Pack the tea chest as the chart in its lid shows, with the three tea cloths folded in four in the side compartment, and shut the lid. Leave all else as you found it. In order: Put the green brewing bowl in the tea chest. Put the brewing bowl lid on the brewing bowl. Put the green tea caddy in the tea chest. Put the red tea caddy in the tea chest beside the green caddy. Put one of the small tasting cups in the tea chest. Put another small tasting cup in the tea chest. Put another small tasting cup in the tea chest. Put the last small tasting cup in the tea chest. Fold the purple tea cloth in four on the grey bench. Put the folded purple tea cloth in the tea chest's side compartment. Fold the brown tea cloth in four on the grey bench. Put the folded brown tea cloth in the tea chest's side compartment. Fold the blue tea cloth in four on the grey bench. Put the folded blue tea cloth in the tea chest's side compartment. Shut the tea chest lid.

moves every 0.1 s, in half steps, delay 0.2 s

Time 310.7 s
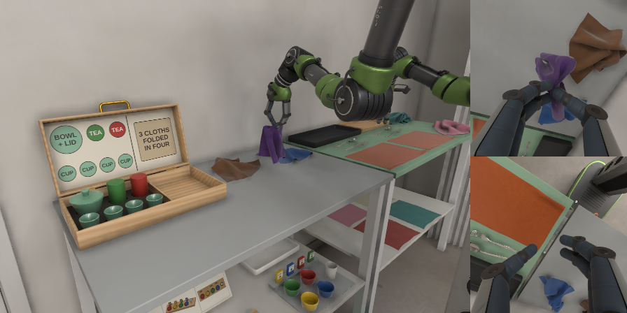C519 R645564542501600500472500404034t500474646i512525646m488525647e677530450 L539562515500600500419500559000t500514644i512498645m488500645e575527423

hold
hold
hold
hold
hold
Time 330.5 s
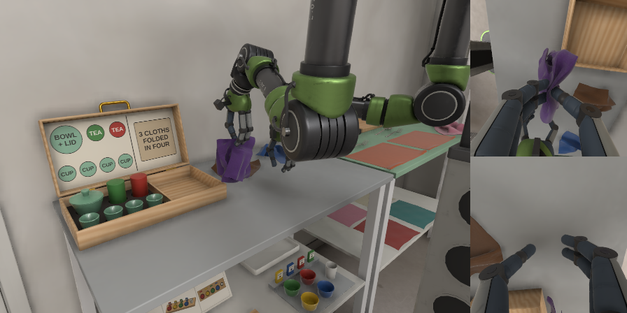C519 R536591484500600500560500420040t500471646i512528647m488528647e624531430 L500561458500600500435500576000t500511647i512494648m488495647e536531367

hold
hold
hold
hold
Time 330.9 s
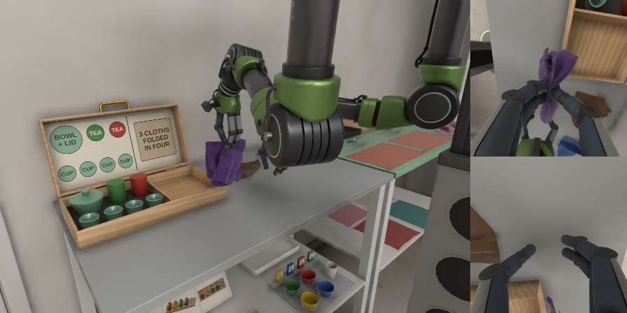C519 R531591480500600500560500420040t500471646i512528647m488528647e617531424 L495561454500600500435500576000t500511647i512494648m488495647e529531361

hold
hold
hold
hold
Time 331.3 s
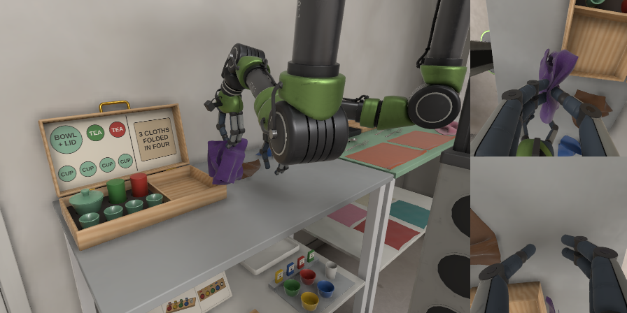C519 R531591480500600500560500420040t500471646i512528647m488528647e617531424 L496561455500600500435500576000t500511647i512494648m488495647e529531361

hold
hold
hold
hold
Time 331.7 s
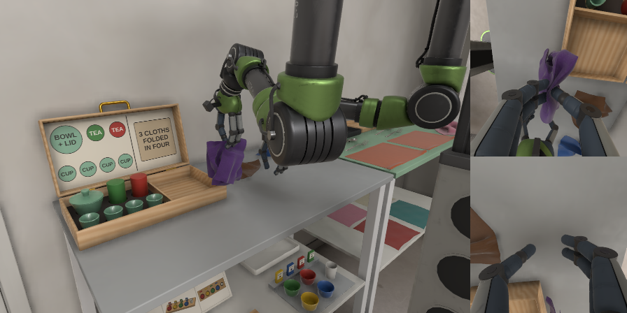C519 R531591480500600500560500420040t500471646i512528647m488528647e617531424 L496561454500600500435500576000t500511647i512494648m488495647e529531361

hold
hold
hold
hold
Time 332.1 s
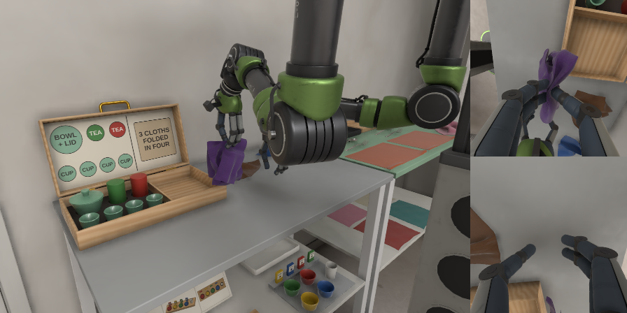C519 R531591480500600500560500420040t500471646i512528647m488528647e617531424 L496561455500600500435500576000t500511647i512494648m488495647e529531361

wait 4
L497498501
L476500508
L452500519500498500500
L432502525500496500500
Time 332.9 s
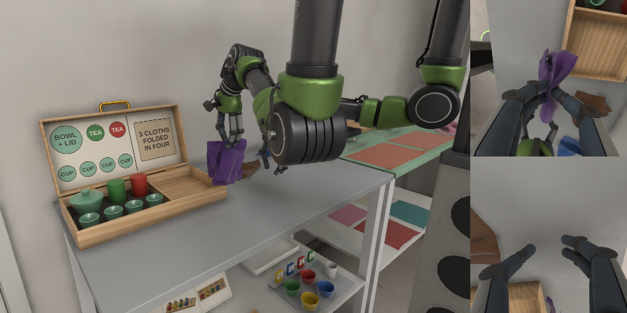C519 R531591480500600500560500420040t500471646i512528647m488528647e617531424 L495561455500600500435500576000t500511647i512494648m488495647e529531361

L424502530
L421502531502496501500
L421500531502496501500
L421500531
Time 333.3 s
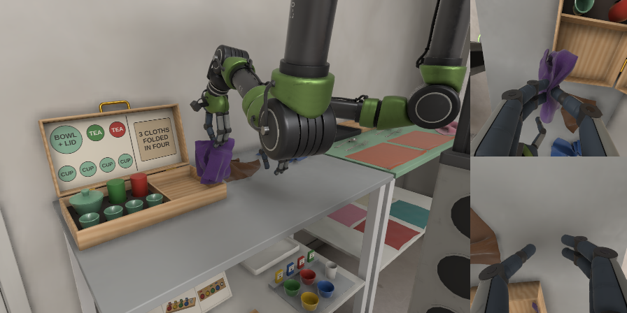C519 R531591480500600500560500420040t500471646i512528647m488528647e617531424 L483562460500600500433500575000t500511647i512494648m488495647e525530369

L421500531
L422502533500496500500
L423504536
L427508541
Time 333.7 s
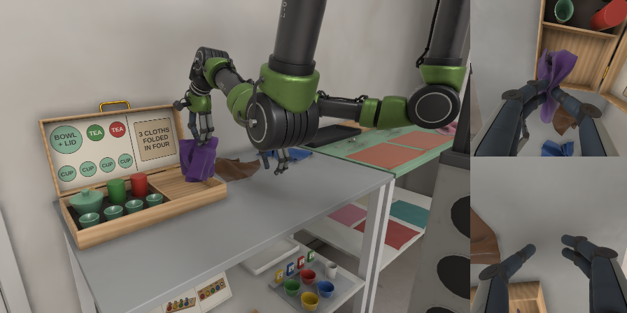C519 R531591480500600500560500420040t500471646i512528647m488528647e617531424 L472562464500600500432500574000t500511647i512494648m488495647e521529375

L429510545
L432514547
L436518549
L442526551
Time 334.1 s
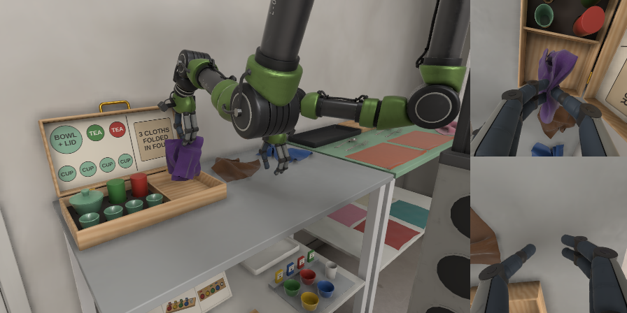C519 R531591480500600500560500420040t500471646i512528647m488528647e617531424 L460564471501600499431501573000t500511647i512494648m488495647e515525384

L446534548
L455548540
L466556531
L481546519
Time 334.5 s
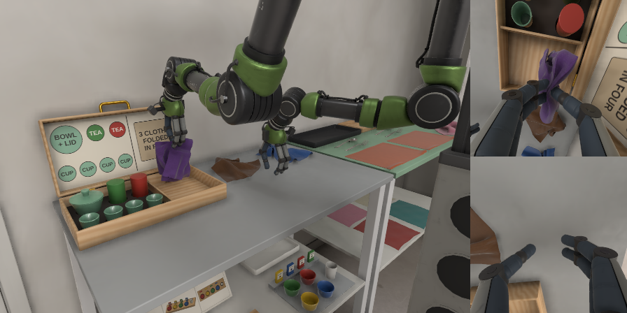C519 R531591480500600500560500420040t500471646i512528647m488528647e618531424 L449570480501600499431501573000t500511647i512494648m488495647e507520394

hold
hold
hold
hold
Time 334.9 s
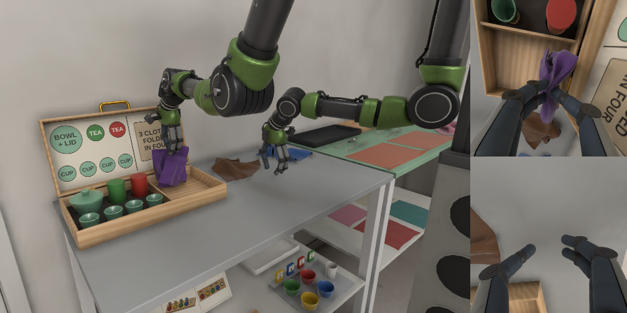C519 R531591480500600500560500420040t500471646i512528647m488528647e618531424 L447576483501600499431501573000t500511647i512494648m488495647e505518397

hold
hold
hold
hold
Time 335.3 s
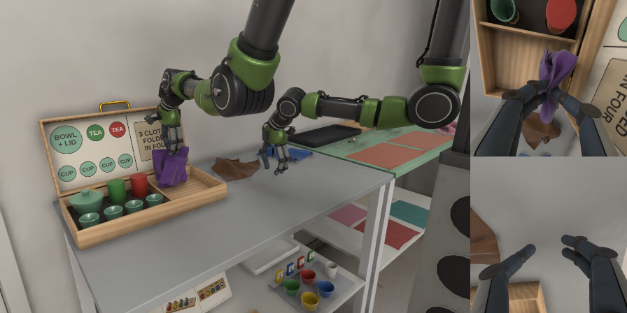C519 R531591480500600500560500420040t500471646i512528647m488528647e618531424 L447576483500600500431500573000t500511647i512494648m488495647e505518397

hold
hold
hold
hold
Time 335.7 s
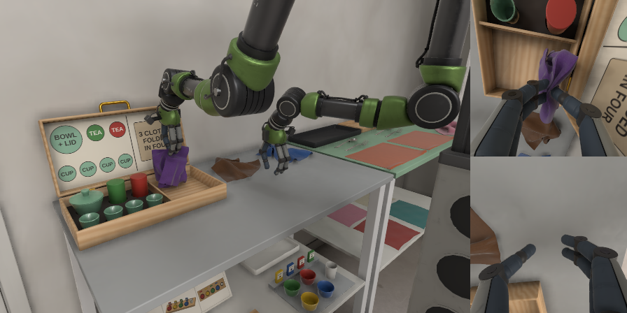C519 R531591480500600500560500420040t500471646i512528647m488528647e618531424 L447576483500600500431500573000t500511647i512494648m488495647e505518397

hold
hold
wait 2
L502510497
L506524494502498501500
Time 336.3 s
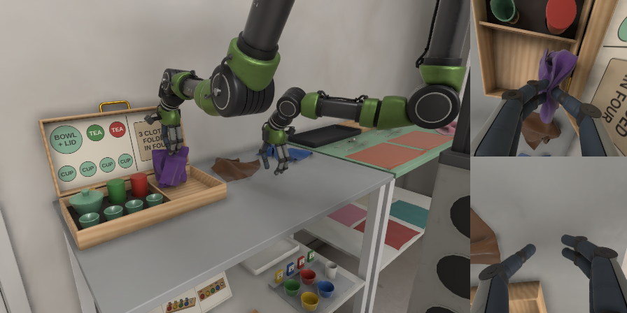C519 R531591480500600500560500420040t500471646i512528647m488528647e618531424 L447576483500600500431500573000t500511647i512494648m488495647e505518397

L508534491
L510538488
L512536484
L515534481
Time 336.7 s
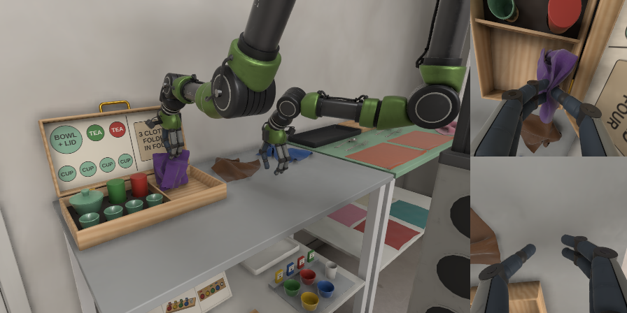C519 R531591480500600500560500420040t500471646i512528647m488528647e618531424 L447580482500600500431500572000t500511647i512494648m488495647e505518396

L518532479
L519530477
L519528477
L521528475
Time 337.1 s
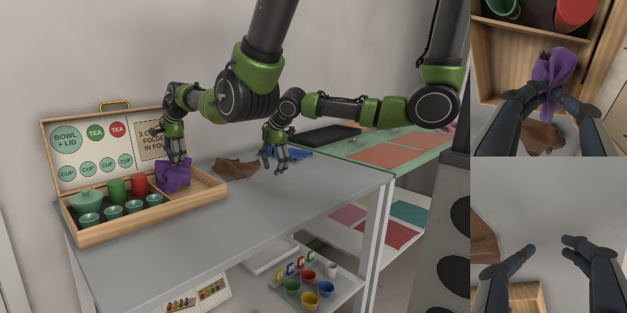C519 R531591480500600500560500420040t500471646i512528647m488528647e618531424 L450586479500600500431500572000t500511647i512494648m488495647e507520393

L521526475
L522526473500502500500
L523526472500504500500
L523526472
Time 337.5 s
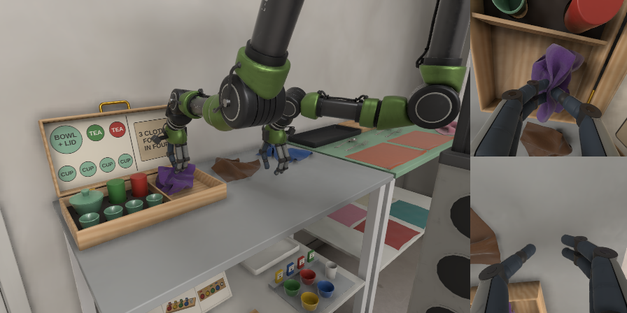C519 R531591480500600500560500420040t500471646i512528647m488528647e618531424 L453591475500600500431500572000t500511647i512494648m488495647e510523389

L523526472500504500500
L522524473
L523524472500504500500
L523524472
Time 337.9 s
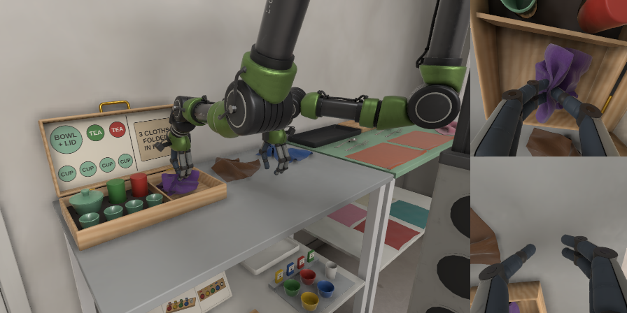C519 R531591480500600500560500420040t500471646i512528647m488528647e618531424 L456594472500600500432500574000t500511647i512494648m488495647e512524386

L523524472
L523522472
L524520470
L525520468
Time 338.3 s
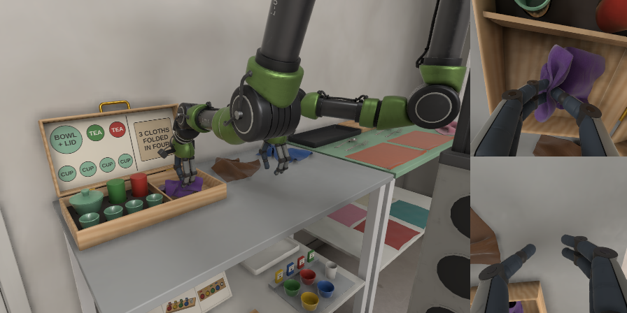C519 R531591480500600500560500420040t500471646i512528647m488528647e617531424 L460599467500600500433500575000t500511647i512494648m488495647e515527380

L525518468
L524518470
hold
L510508488
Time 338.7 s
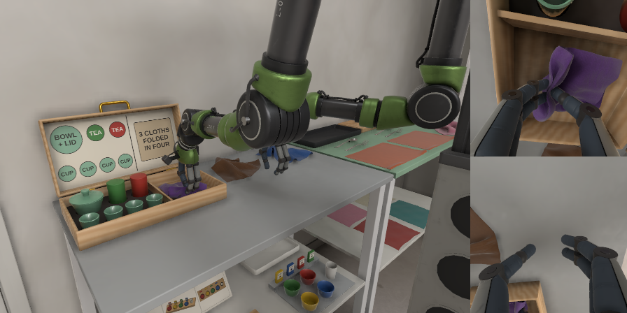C519 R531591480500600500560500420040t500471646i512528647m488528647e617531424 L463602462500600500433500575000t500511647i512494648m488495647e518528376

hold
hold
hold
Lt500474485i500522488m500518490
